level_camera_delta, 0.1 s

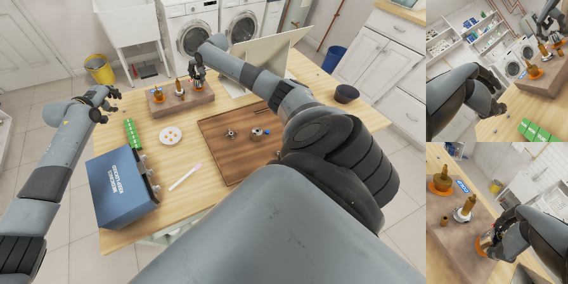R -73 525 716, -2 100 2, -69 -3 72, 43, tips 17 18 123, 26 78 125, 6 79 125, -13 42 56. L -388 487 510, 4 89 46, -8 47 -88, 32, tips 17 -23 124, 26 -71 125, 6 -71 124, -15 -71 121. Base. Head -40 57. Camera 634, 0 83 55, 100 0 0

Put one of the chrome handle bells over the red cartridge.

R500500500499498501485t502524494i499487498m500486496r500500500 L500500500500500500501t500500500i500500500m500501500r500500500 B500500500
